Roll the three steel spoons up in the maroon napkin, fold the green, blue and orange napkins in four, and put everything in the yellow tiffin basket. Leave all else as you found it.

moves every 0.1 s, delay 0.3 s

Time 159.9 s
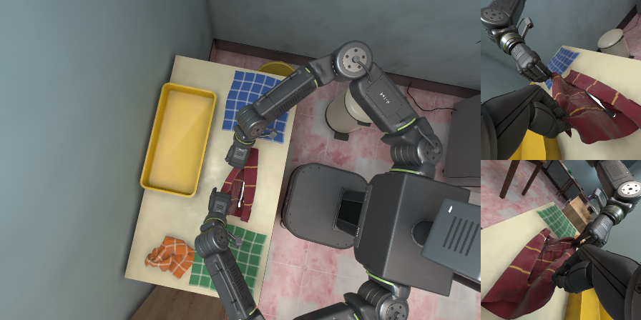C585 R498723269487599503474500403000t511538603i518540605m502537605r489538602l477540592e569668328 L485724234488599503474500403000t512470604i518461604m502463605r489462602l477427592e520671149

R523507496501498506500 L529501494502499505500e509491483
R523508495501499506500 L528503493502499505500
R522510495500499505500 L528505494502499505500
R521511496500499505500 L527508494502499505500
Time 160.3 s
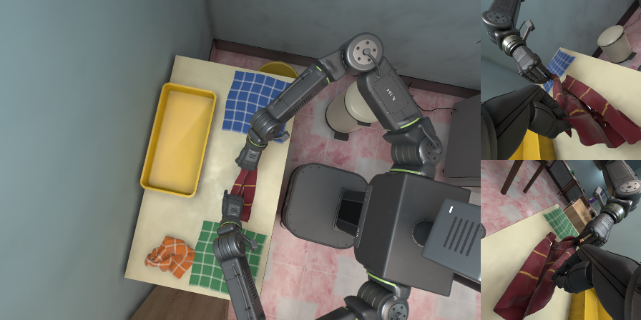C585 R505724268480598504476499403000t511539603i518541605m502537605r489538602l477540592e574666332 L494724232482598505476500403000t512470604i518461604m502463605r489462602l477427592e523668142

R520513496500499504500e509500506 L526511494502498505500
R518515497500498504500e507501505 L525514495503498505500
R517516497499498504500e506501504 L524516495503499504500
R516517497e504503503 L522518496503499504500
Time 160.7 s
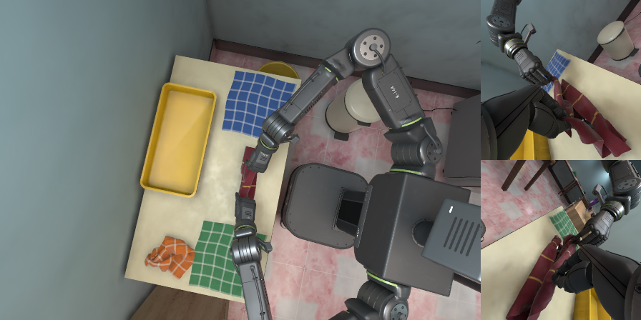C585 R512727266474596504478498403000t511539603i518541605m502537605r489538602l477540592e579665335 L502726230476597506477501403000t512470604i518461604m502463605r489462602l477427592e526666137

R515518497499499503500e503505503 L520520496502499503500
R513520497500499503500 L519521497502499503500
R512521497 L517522497502499502500
R511520498499499502500e501513503 L515523497502499502500
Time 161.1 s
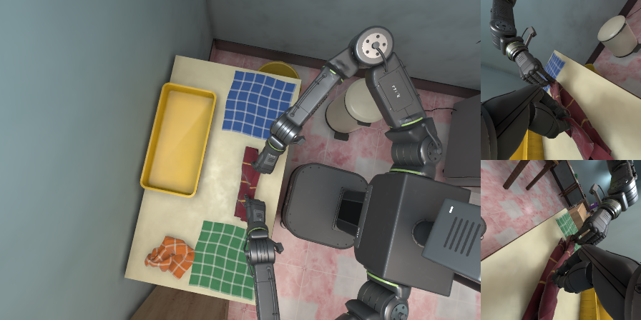C585 R517733265470595503479496402000t511539603i519541605m502537605r489538602l477540592e581665337 L509731229471595509479503402000t512470604i518461604m502463605r489462602l477427592e527665134

R510518498e502516504 L512521497
R508515499499499501500e503517505 L510519498501499501500e498516498
R506511499 L508514499501499501500e498511500
R505508499500499501500 L506510499e499510499
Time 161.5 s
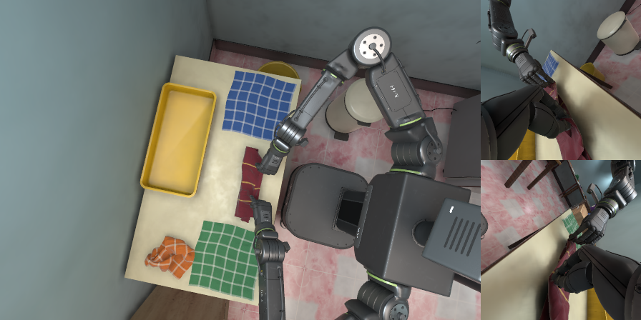C585 R520739265467594502481495402000t511539603i519541605m502537605r489538602l477540592e581668338 L514738228468594511480504402000t512470604i518461604m502463605r489462602l477427592e527669133

R504505499500500501500 Le499505501
R502502499
hold
hold
